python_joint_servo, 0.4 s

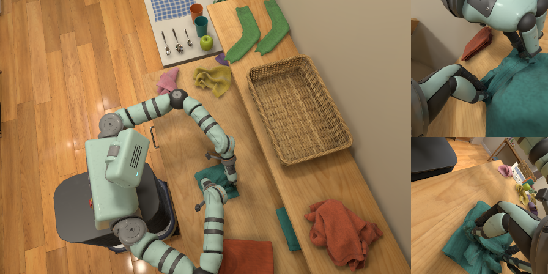R joints 105 77 -74 123 132 -69 -9, 454 -119 844, 1 -12 -99, -7 99 -12, 0, tips 12 32 105, 17 44 106, 3 41 105. L joints 110 35 -76 81 125 -55 -8, 566 -112 843, 0 -12 -99, -7 99 -12, 0, tips 12 -29 105, 17 -41 105, 4 -41 105. Torso joints 89. Base. Camera 414 -392 2130, 8 37 -93, 96 -28 -4
right.servo_j([1.836, 1.336, -1.295, 2.146, 2.312, -1.204, -0.159])
right.gripper.move(0.000)
right.move_thumb(0.012, 0.032, 0.105)
right.move_index(0.017, 0.044, 0.106)
right.move_middle(0.003, 0.041, 0.105)
left.servo_j([1.928, 0.617, -1.330, 1.418, 2.174, -0.963, -0.138])
left.gripper.move(0.000)
left.move_thumb(0.012, -0.029, 0.105)
left.move_index(0.017, -0.041, 0.105)
left.move_middle(0.004, -0.041, 0.105)
torso.move(0.089)
base.move(0.000, 0.000, 0.000)

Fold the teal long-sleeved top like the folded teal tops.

right.servo_j([1.831, 1.333, -1.297, 2.146, 2.305, -1.200, -0.159])
right.move_thumb(0.015, 0.057, 0.094)
right.move_index(0.016, 0.028, 0.098)
right.move_middle(0.004, 0.033, 0.101)
left.servo_j([1.923, 0.617, -1.329, 1.418, 2.170, -0.961, -0.140])
left.move_thumb(0.016, -0.053, 0.095)
left.move_index(0.016, -0.025, 0.097)
left.move_middle(0.004, -0.035, 0.101)
